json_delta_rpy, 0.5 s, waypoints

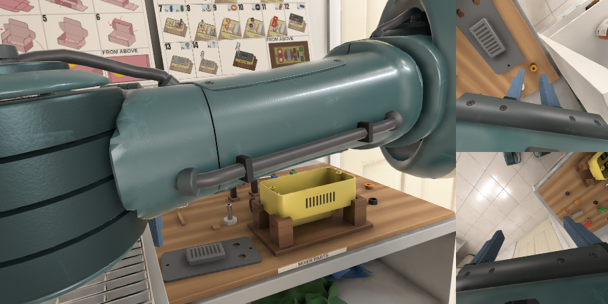R 415 -27 1237, 0 0 -100, 0 100 0, 110. L 122 562 972, 0 0 -100, -95 32 0, 28. Base. Camera -270 352 1213, 95 18 -25, 16 -98 -9

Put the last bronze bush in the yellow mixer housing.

{"right": {"position": {"x": 0.4, "y": -0.2, "z": -0.4}}, "left": {"position": {"x": -4.3, "y": 7.3, "z": -28.7}, "rotation": {"roll": 0.2, "pitch": 0.2, "yaw": 3.7}}, "base": {"forward": 0.1, "left": 0.0, "turn_left": 0.0}}
